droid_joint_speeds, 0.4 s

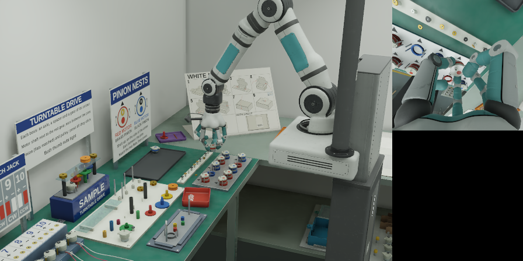R joints 6 25 122 0 32 107, 493 -46 86, 0 0 -100, -39 -92 0, 28, tips 0 -21 147, 26 -8 109, 13 18 147, -14 18 147, -26 -8 109. Torso joints 671. Camera -348 1736 885, 43 -83 -35, -89 -46 0

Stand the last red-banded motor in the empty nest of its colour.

[0.11, -0.23, 0.40, -0.01, -0.18, 1.32, 0.92, 0.000, 0.000, 0.000, 0.000, 0.000, 0.000, 0.000, 0.000, 0.000, 0.000, 0.000, 0.000, 0.000, 0.000, 0.000, 0.000]
